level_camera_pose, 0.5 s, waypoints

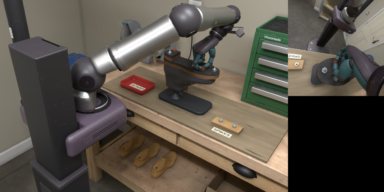R 246 508 1068, -1 100 -1, -91 -1 -41, 4, tips 18 33 106, 19 59 109, 7 44 63, -10 42 56, -22 41 51. Base. Camera 727, 1 51 86, 100 -1 0
R562627517499600499409499459004t500500500i500500500m500500500r500500500l500500500 B500500500

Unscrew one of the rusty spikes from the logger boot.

R562624517500600500409500541015t500493501i499509499m500500508r500499505l500499504
